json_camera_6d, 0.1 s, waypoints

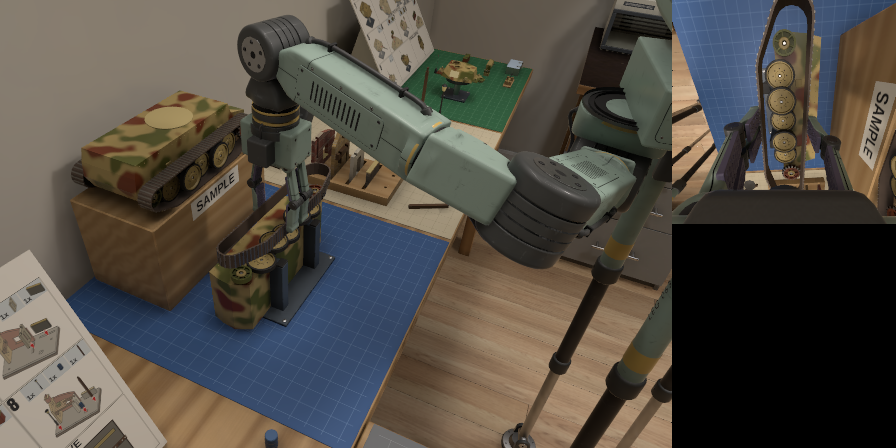R -88 -24 810, -5 78 62, -87 -34 35, 55. Base. Camera 667, 4 -78 -63
{"arm": {"position": [-0.088, -0.024, 0.810], "rotation": [-0.485, 0.521, -0.703, -0.873, -0.337, 0.353], "gripper": 0.055}, "base": [0.000, 0.000, 0.000]}

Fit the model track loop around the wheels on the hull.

{"arm": {"position": [-0.085, -0.017, 0.826], "rotation": [-0.431, 0.553, -0.714, -0.901, -0.301, 0.311], "gripper": 0.047}, "base": [0.000, 0.000, 0.000]}
